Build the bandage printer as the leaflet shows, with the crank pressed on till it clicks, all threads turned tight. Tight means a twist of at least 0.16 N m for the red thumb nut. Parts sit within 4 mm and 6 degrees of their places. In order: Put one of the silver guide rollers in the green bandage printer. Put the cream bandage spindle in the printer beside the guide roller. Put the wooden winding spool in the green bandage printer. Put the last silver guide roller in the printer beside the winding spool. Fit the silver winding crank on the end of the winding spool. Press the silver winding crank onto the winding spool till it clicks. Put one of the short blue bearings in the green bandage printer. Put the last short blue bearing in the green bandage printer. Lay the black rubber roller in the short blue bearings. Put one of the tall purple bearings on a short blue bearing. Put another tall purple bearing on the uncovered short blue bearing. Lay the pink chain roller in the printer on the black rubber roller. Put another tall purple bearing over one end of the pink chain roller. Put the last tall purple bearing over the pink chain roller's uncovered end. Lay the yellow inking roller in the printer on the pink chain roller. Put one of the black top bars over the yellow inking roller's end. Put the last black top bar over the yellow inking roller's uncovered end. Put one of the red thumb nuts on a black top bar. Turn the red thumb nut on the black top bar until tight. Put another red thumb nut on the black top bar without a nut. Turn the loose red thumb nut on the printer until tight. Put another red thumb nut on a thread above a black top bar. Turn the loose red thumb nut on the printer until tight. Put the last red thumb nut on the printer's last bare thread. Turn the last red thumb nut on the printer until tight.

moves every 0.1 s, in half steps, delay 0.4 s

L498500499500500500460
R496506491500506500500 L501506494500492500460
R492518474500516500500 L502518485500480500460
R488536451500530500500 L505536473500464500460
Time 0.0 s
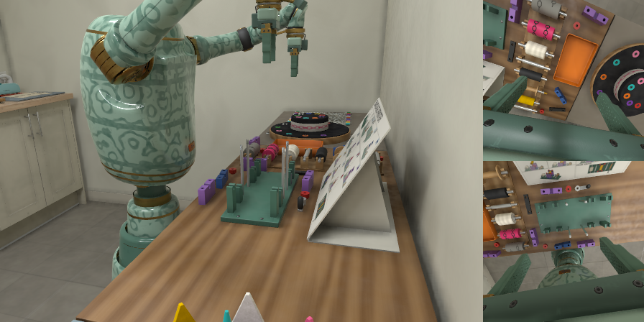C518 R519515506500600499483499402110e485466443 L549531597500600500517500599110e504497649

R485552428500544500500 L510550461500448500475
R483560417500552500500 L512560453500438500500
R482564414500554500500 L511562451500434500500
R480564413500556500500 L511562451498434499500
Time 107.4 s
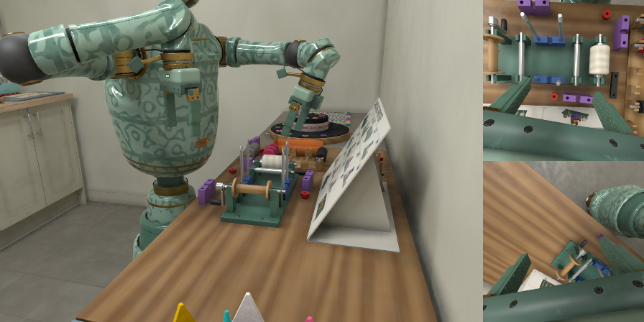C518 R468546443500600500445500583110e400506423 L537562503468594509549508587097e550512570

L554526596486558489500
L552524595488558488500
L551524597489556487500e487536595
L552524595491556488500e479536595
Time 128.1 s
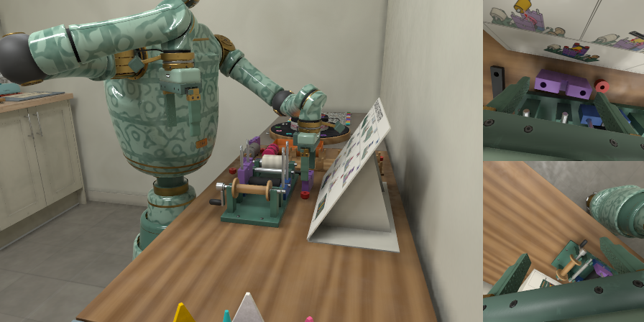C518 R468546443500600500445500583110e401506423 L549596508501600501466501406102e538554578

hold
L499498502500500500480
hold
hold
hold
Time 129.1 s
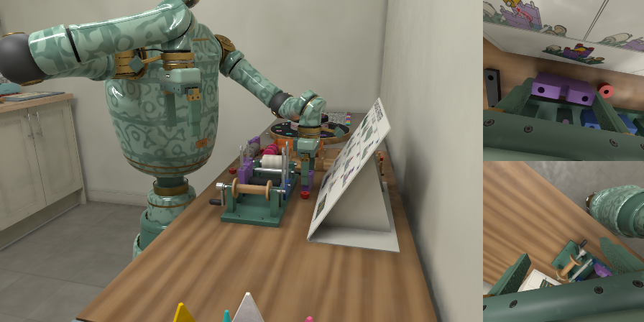C518 R468546443500600500445500583110e401506423 L549600508501600501466501406089e537556579

L491392495e534428486
L489392491e532418482
L485392486502498501500e528410477
L472400476e521406473
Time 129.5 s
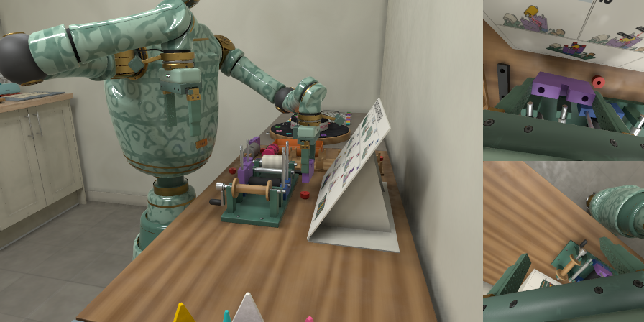C518 R468546443500600500445500583110e401506423 L549589508501600500466501406089e541549578

L458414465500496500500e509406463
L445438452500494500500
L433470440500494500500
L438500444499494502500
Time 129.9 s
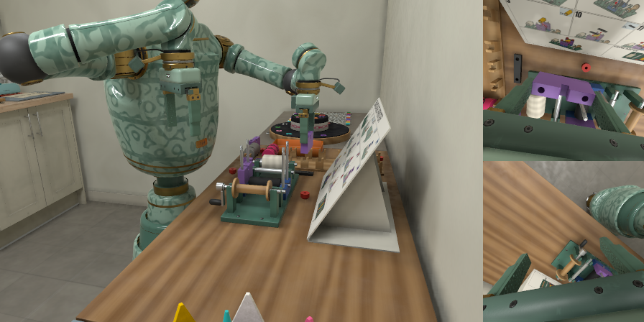C518 R468546443500600500445500583110e401506423 L547566506501600501467501406089e548533575

L458520461
L478522482
L491512495498498499500
hold
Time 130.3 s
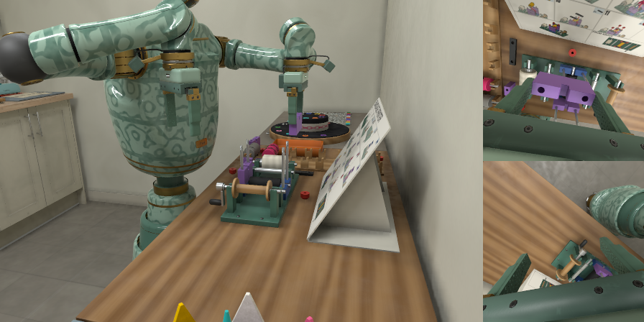C518 R468546443500600500445500583110e401506423 L536553496501600501470501405089e547518564

L499498502500500500500
L499498502
hold
L500504500
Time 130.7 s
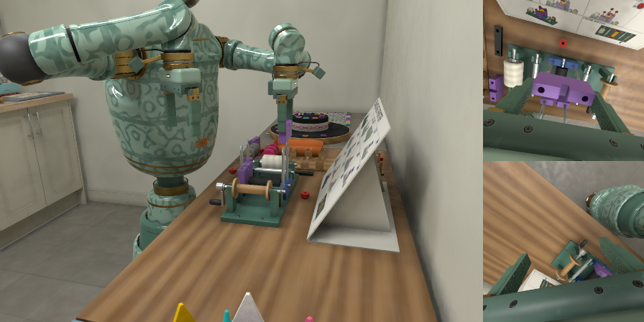C518 R468546443500600500445500583110e401506423 L530557491500600501472501404089e543520559

L501512503
L500518504499500502500
L501518503
L500522500
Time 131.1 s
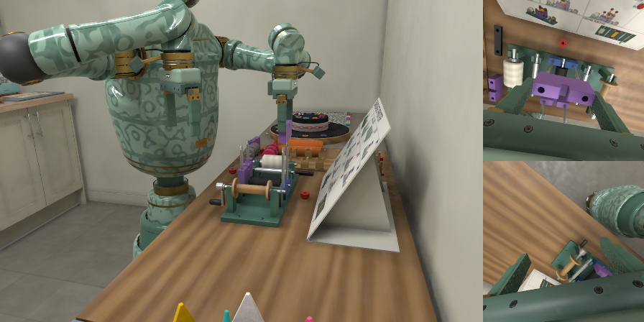C518 R468546443500600500445500583110e401506423 L530557491501600501473501404089e543520559

L497534501
L499548502e489544503
L502560501e485554505
L500566500e485554505
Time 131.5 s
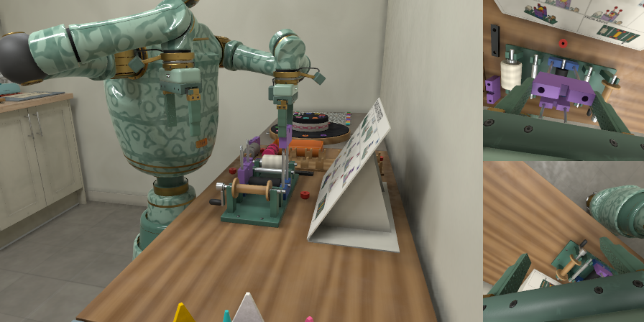C518 R468546443500600500445500583110e400506423 L530561491500600500472500404089e543523560

L499566502e484550507
L499562502500498500500
L499558502
L500548500
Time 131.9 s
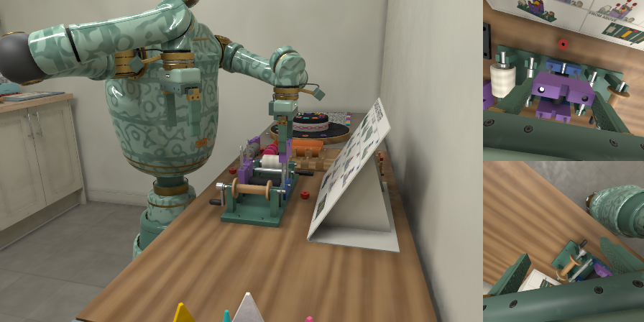C518 R468546443500600500445500583110e400506423 L530572491500600500472500404089e541531561

L500532500
L500516500
hold
L499502502
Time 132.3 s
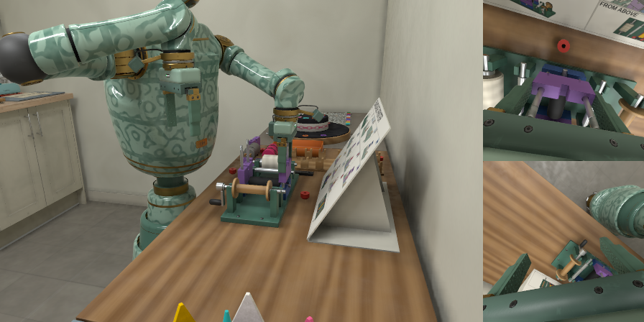C518 R468546443500600500445500583110e401506423 L530586491500600501473501404089e537541562

hold
hold
L499502502500500500510
L499502502500500500508
hold
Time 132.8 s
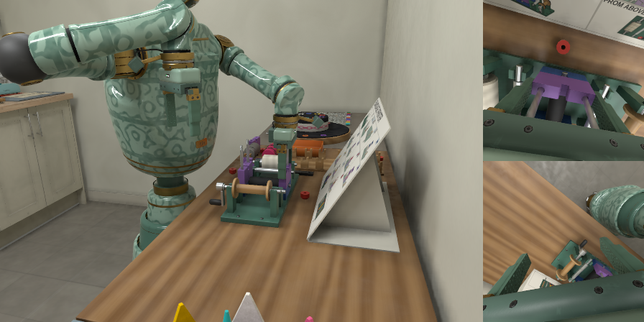C518 R468546443500600500445500583110e401506423 L530589491500600501473501404089e536544562

hold
L500486500
L500466500
L500446500
L501434503
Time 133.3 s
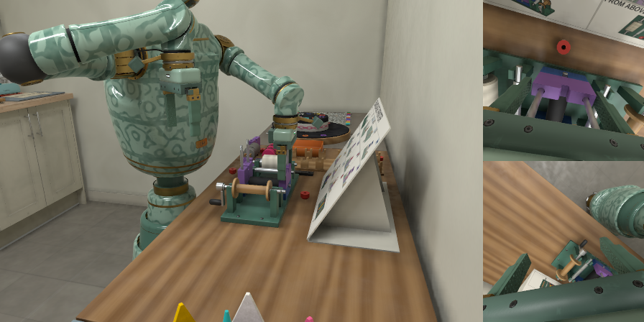C518 R468546443500600500445500583110e401506423 L530589491500600501473501404097e536544562

L499424506500504500500
L499416513500508500500
L498422534503520499500
L496442563505534499500
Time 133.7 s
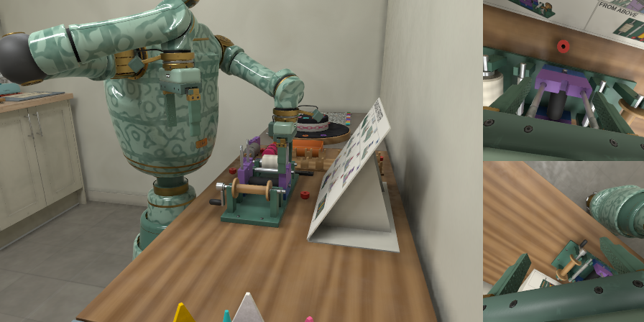C518 R468546443500600500445500583110e401506423 L530583491500600501473501404097e538540562

L493468587507548500500e536484557
L493496604509558501500e535498573
L492514612511562502500e533502581
L491522614511564502500e529500586
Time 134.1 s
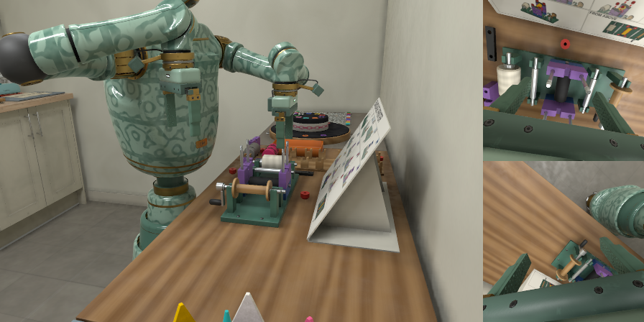C518 R468546443500600500445500583110e401506423 L530568493501600500469500405097e544528563

L492524612512564503500e523502585
L492524612511562505500e518500586
L491524614513562506500e511502589
L493526615513564506500e506502590
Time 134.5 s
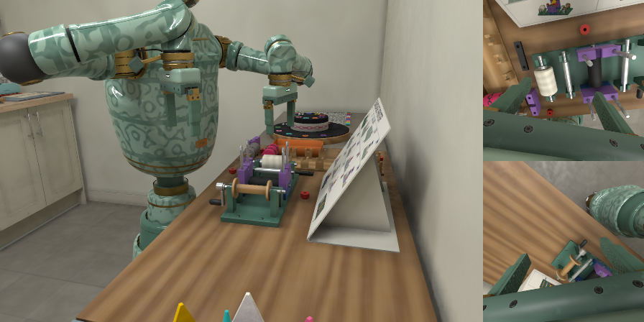C518 R468546443500600500445500583110e400506423 L529563515502600506433506426097e551526578

L491524614512564507500e499504593
L491524614512562507500e493510596
L494532606512558507500e485512594
L495546596512552507500e475522590
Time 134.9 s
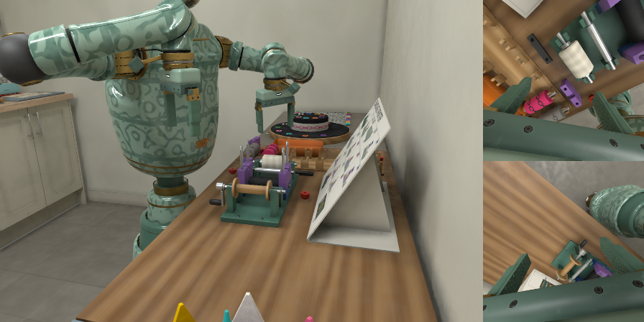C518 R468546443500600500445500583110e400506423 L527568535504599511409508459097e555527597

L496552575510538506500e469536575
L500554547505520503500e469542551
L501542522502508501500
L500520507
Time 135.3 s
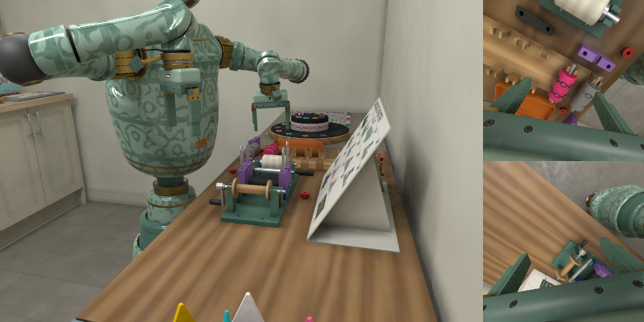C518 R468546443500600500445500583110e401506423 L526573559506598517400505505097e554529617

hold
hold
L501520503500498500467
L500542507
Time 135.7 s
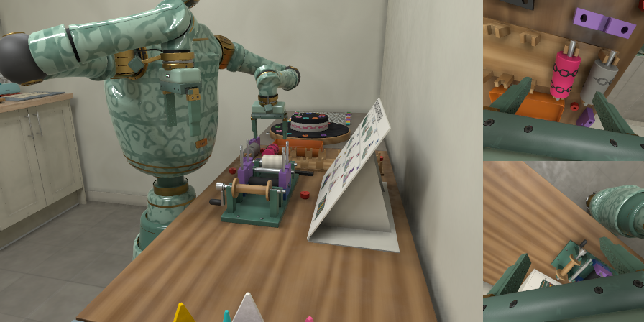C518 R468546443500600500445500583110e400506423 L525584573506598521404500528097e548536629

L503554511
L504554512
L503548511
L501538510
